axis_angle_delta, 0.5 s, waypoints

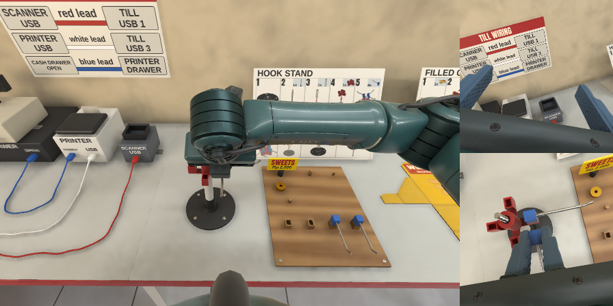R 442 15 215, 53 0 -85, -1 -100 0, 15. L 388 362 446, 98 -18 -7, -19 -88 -44, 110. Base. Head 0 42. Camera 113 0 539, 74 0 -67, 0 -100 0

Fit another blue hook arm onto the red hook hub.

right position: 0.4 4.2 0.2; rotation: 0.63 -0.66 0.42 0.3; gripper: 0.0
left position: 0.0 0.0 0.0; rotation: -0.11 -0.32 -0.94 0.1
base: 0.0 0.0 0.0
head: 0.1 -0.1
